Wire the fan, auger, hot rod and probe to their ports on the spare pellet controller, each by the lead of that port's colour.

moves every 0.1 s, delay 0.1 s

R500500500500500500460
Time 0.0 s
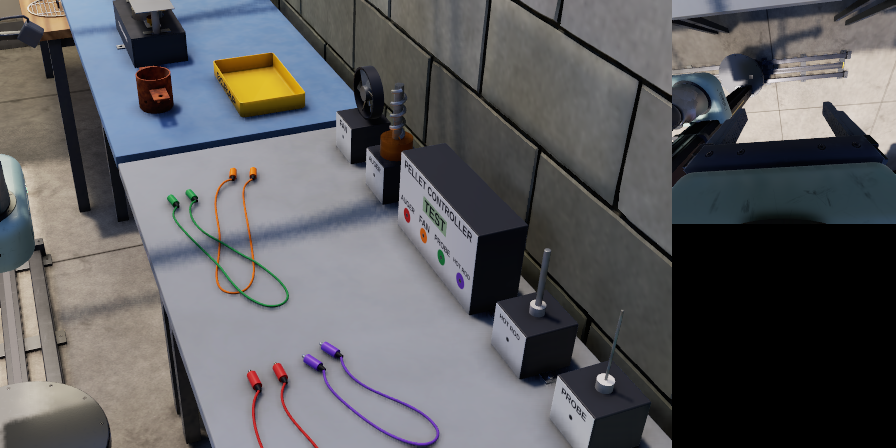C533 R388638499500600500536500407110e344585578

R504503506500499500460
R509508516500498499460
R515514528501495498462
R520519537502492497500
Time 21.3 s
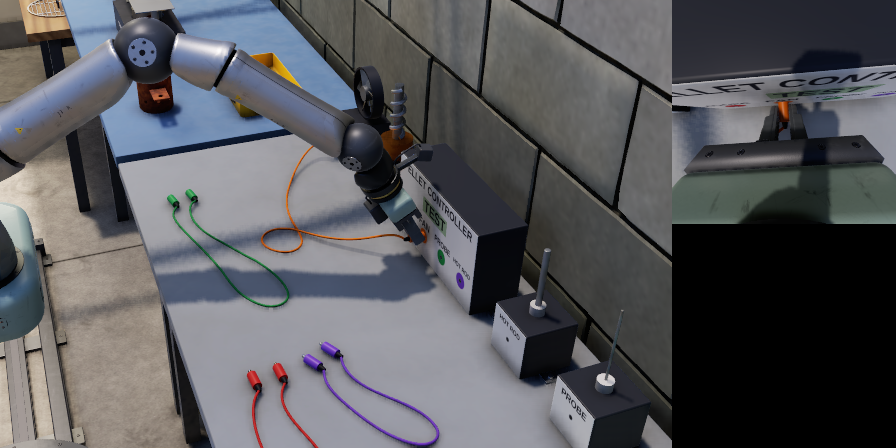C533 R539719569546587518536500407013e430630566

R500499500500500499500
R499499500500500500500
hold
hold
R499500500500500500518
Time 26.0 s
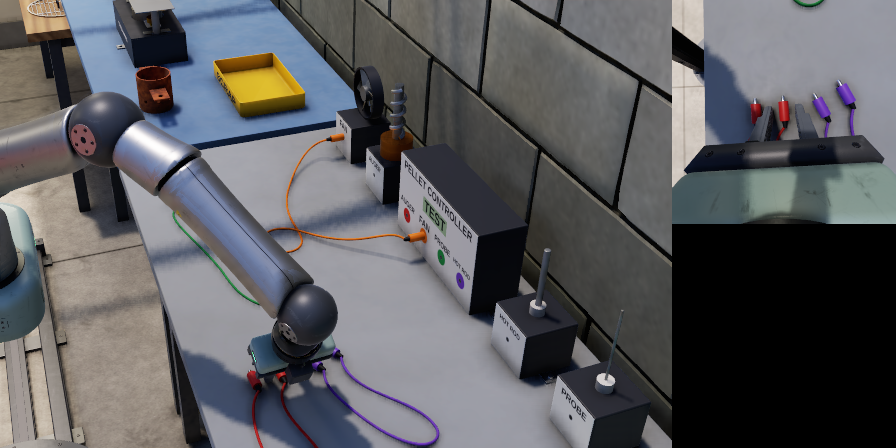C533 R482728492480587546592500540031e427634508

hold
R500500500500500500468
hold
hold
hold
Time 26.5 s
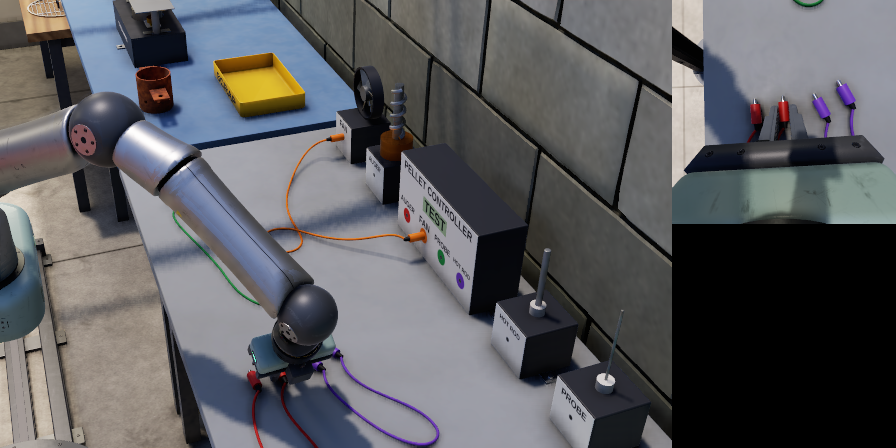C533 R483728492480587546592500540013e427634508

hold
hold
R500487501500503500500
R501472504500507500500
R505462514500513500500
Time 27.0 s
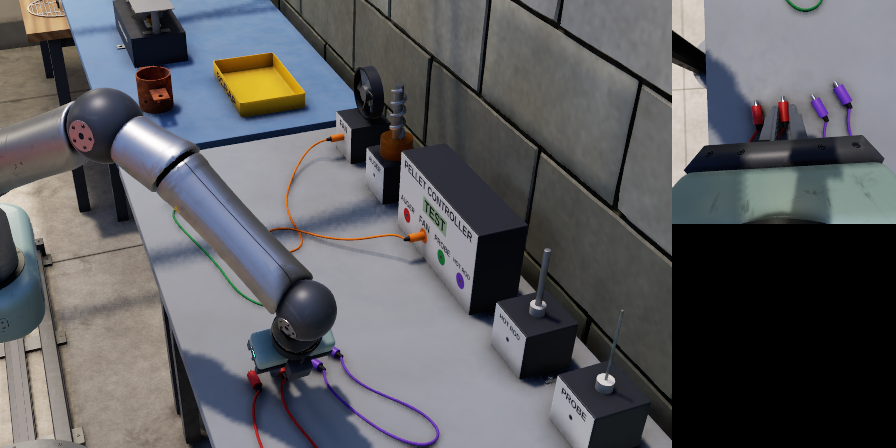C533 R483724492482587547593500537013e427633509

R510460527500520500500
R515468542500525500500
R518481553500527500500e487470533
R520493558500527500500e490475536
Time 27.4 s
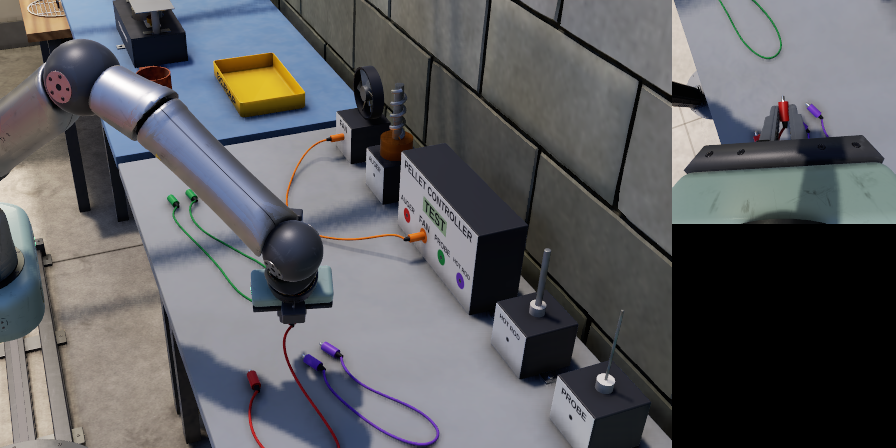C533 R488709507498587550600500505013e420619516

R519499559500527500500
R519502558500527500500
R519503558500527500500
R519503557500527500500
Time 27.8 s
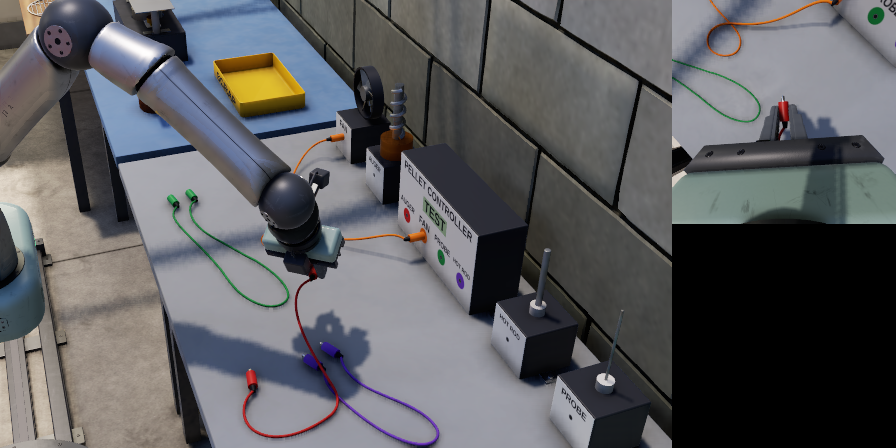C533 R496709533518587546593500464013e415609531

R519503557500527500500
R520503557500527500500
R521505556500527499500
R523507551500526499500
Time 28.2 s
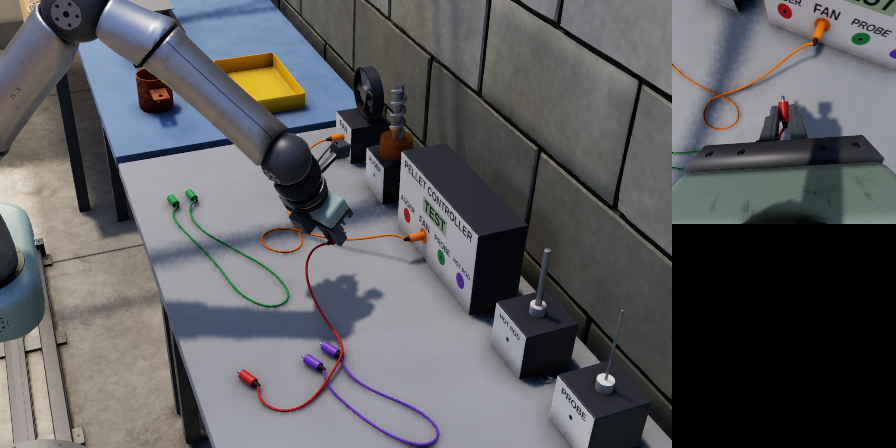C533 R505710559535587535571500429013e412606547

R524510546500525500500e505513548
R525512537500521500500e508518546
R523513527500515500500
R519511515500509500500
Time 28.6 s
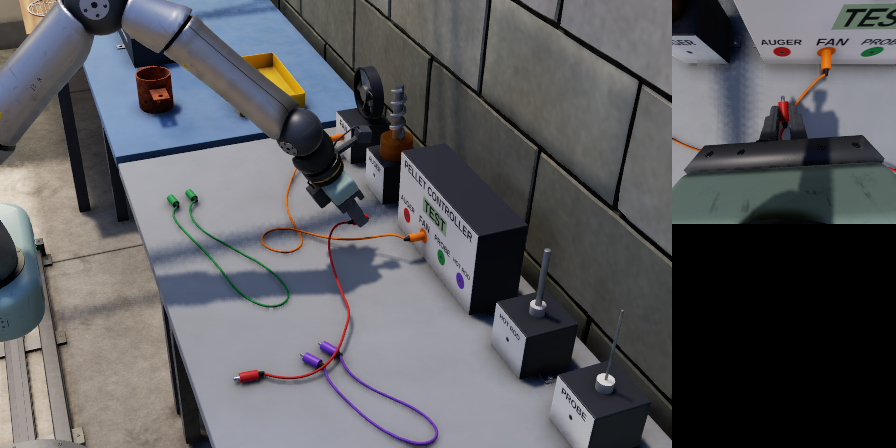C533 R515715578545587521543500410013e414611566

R514509509500505499500
R508506504
R504503501500501500500
R502501500
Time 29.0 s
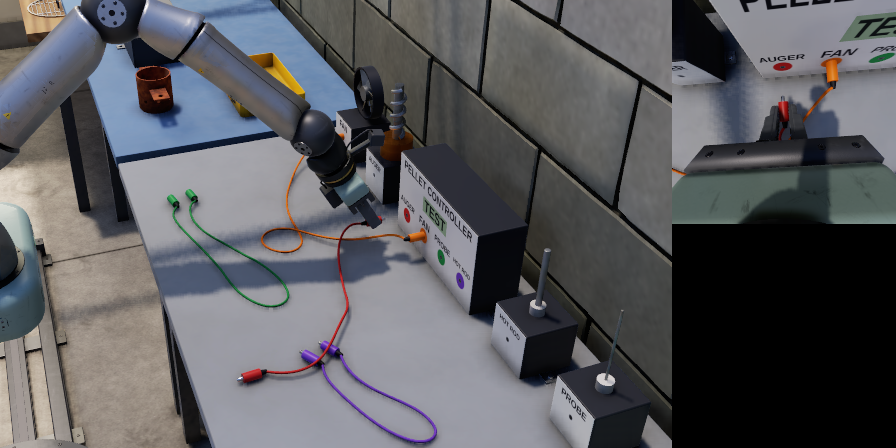C533 R520719581547586518536500407013e418617573

hold
hold
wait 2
R508499502
R515498504
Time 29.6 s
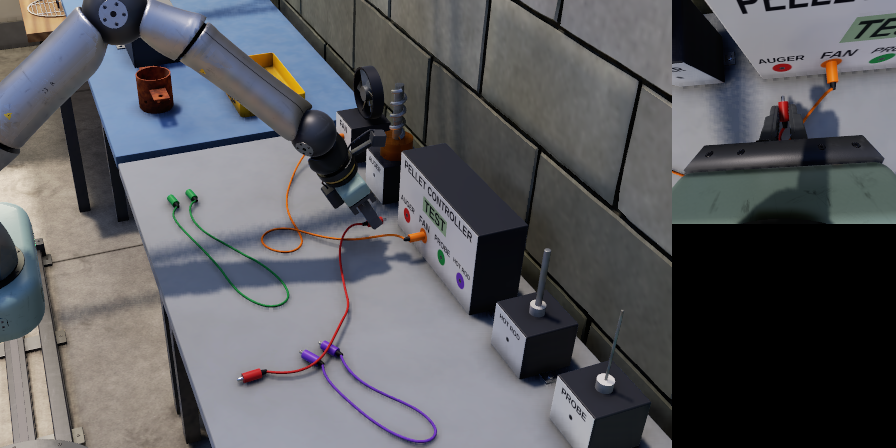C533 R521719581547587518536500407013e418618573

R517500505
R516500505
R514500504
R510499504
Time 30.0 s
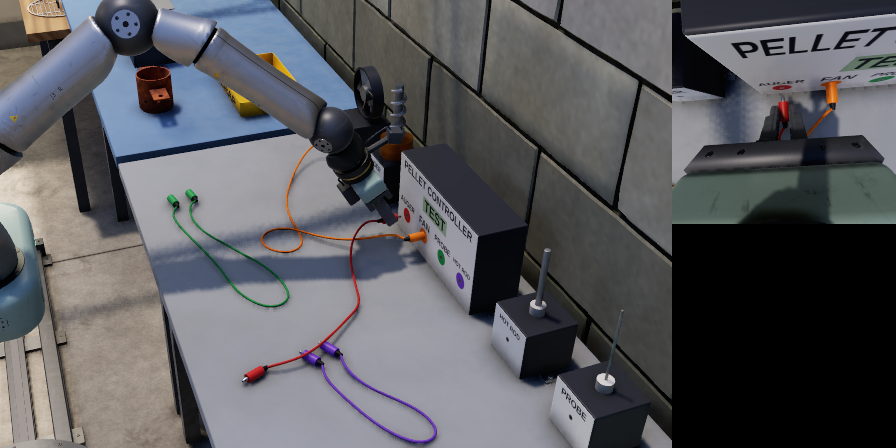C533 R529718583547587518536500407013e422623575

R507500503
R507500503
R508500503
R509499503501500498500
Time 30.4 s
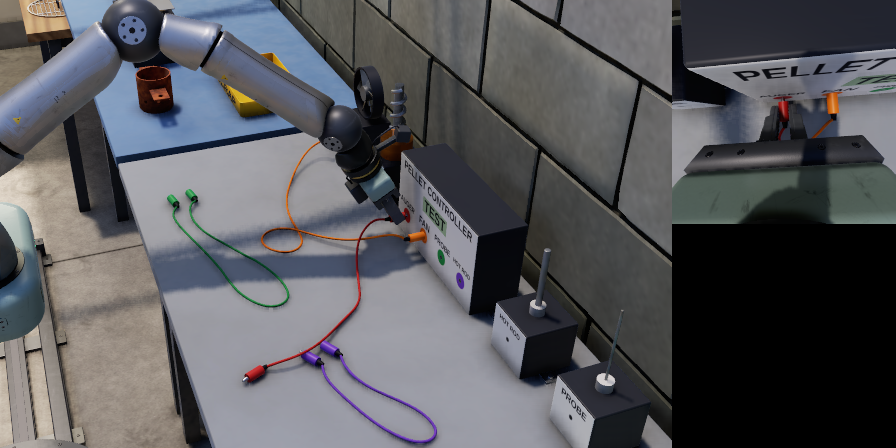C533 R531718585546587518536500407013e424626576

R510499503
R509499503
hold
hold
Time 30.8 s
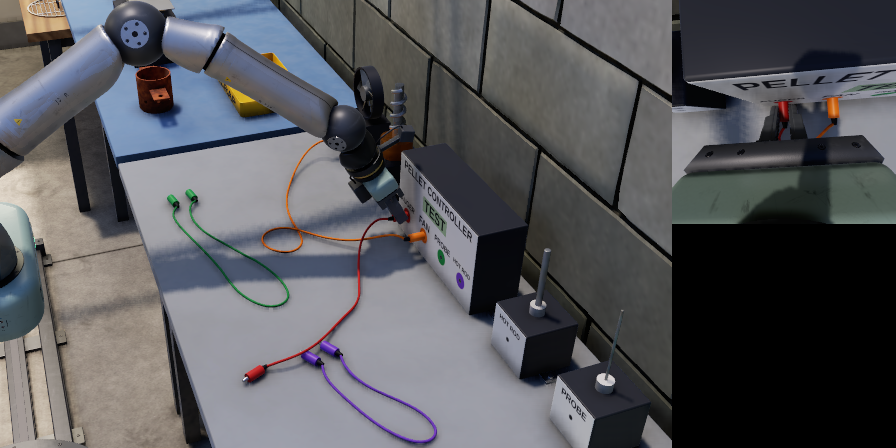C533 R533718585546587518536501407013e425627576

hold
R503499501500500498500
R500500500500500499500
R499500499
hold
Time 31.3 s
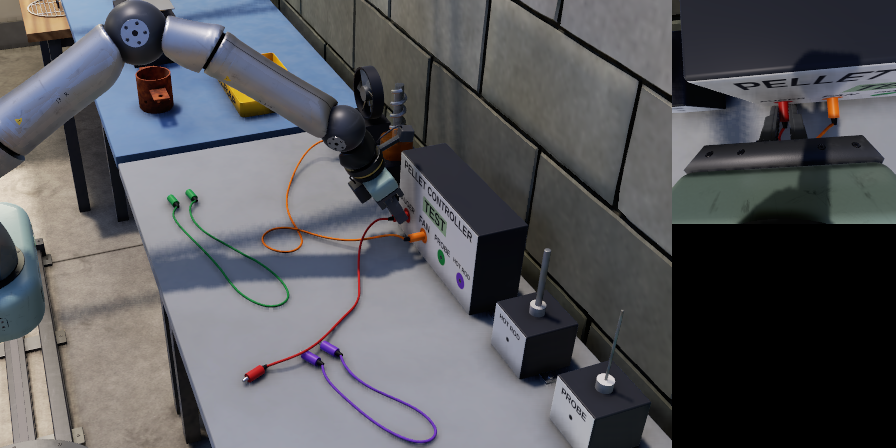C533 R533718585546587518536500407013e424627576

hold
R499500500499500500519
hold
R499500500
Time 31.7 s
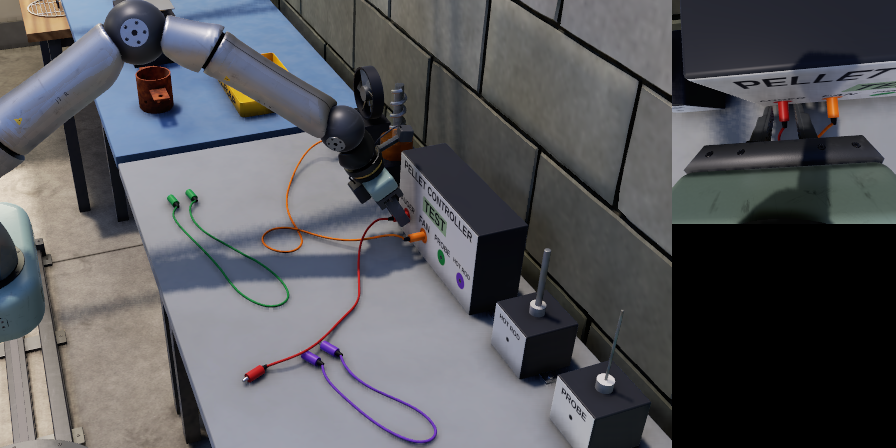C533 R532718585547587518536500407032e424627576

hold
hold
hold
R494490496500505501500
R487479491500510500500
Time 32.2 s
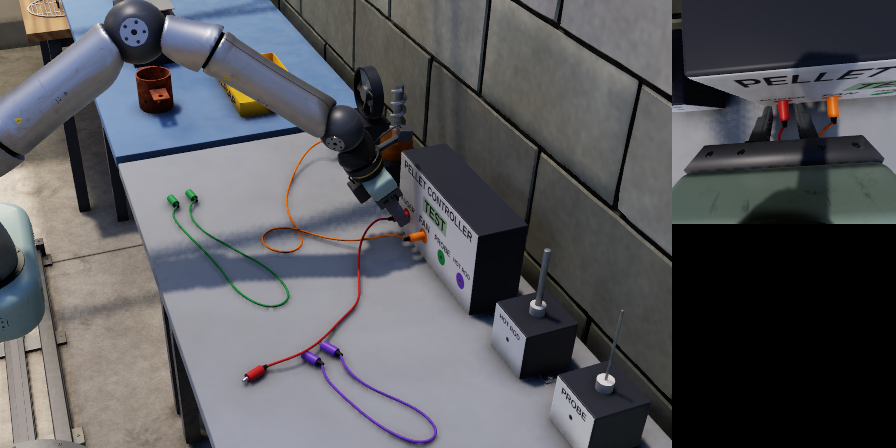C533 R532718585547587517535500406032e424627576

R483475485500517500500
R481478478500524500500e475486524
R479482473500527500500e475491527
R478486468500529500500e479497526
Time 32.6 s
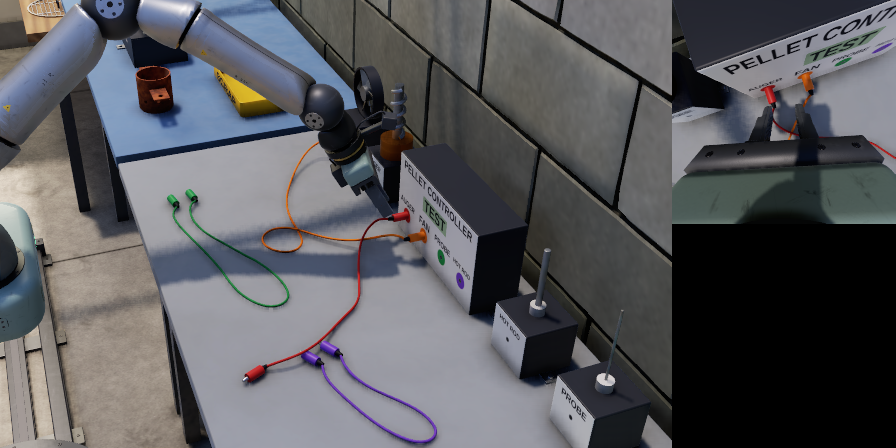C533 R524708577550587503506500400032e415619583

R480491464500530500500e484503526
R479495463500530500500
R479498461499530500500
R480500461499530501500
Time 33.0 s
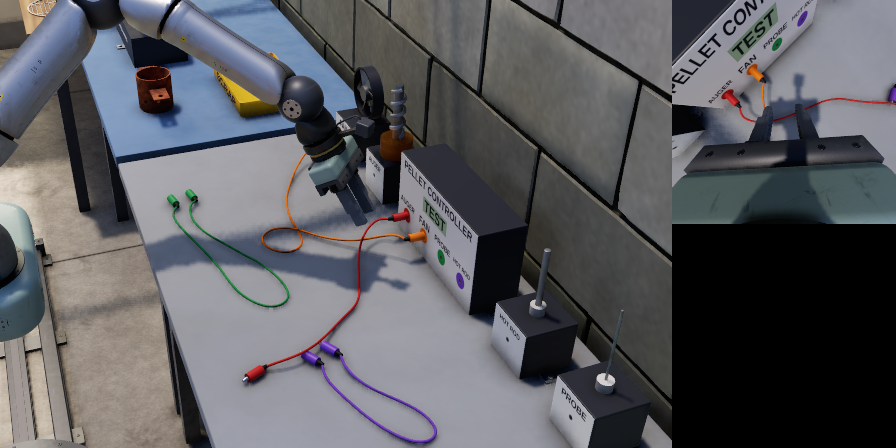C533 R515704561546587482462501408032e407619593

R480501462499530500500
R480502462499530500500
R479502463500529500500
R479502462500529500500e510523509
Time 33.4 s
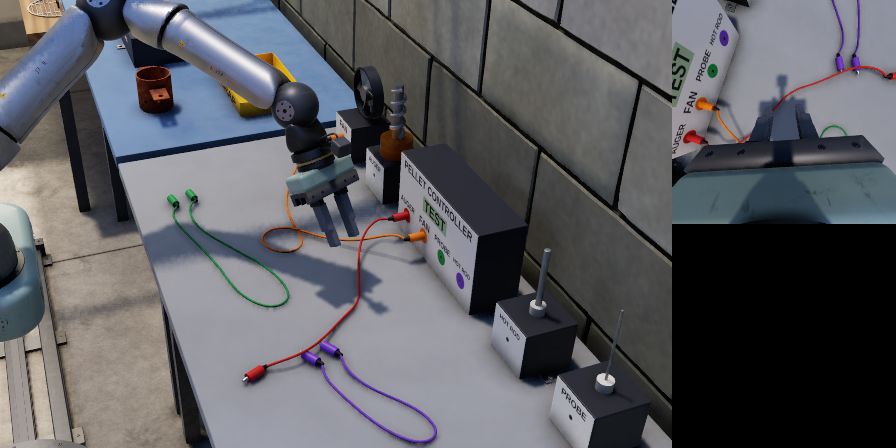C533 R506705544533587462425500434032e407627601

R479501463500530500500
R479502464500530500500
R478501463500529501500
R478501464500529501500
